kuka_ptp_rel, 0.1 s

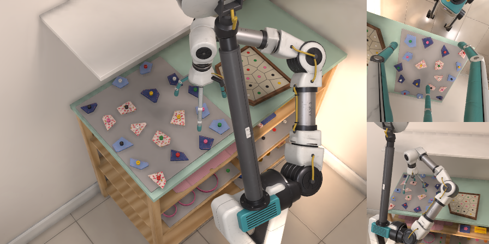R joints 160 27 -95 89 -51 106 155, 523 -26 226, 0 0 -100, 0 100 0, 175, tips 0 -96 200, 83 48 200, -83 48 200. Torso joints 60. Base. Camera -283 461 1445, 51 -27 -81, -46 -89 0

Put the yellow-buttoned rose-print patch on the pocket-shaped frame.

PTP_REL {A1 -0.03, A2 0.28, A3 0.01, A4 0.14, A5 -0.03, A6 0.00, A7 -0.10}
SET_base({forward -3.6, left 11.7, turn_left -0.25})
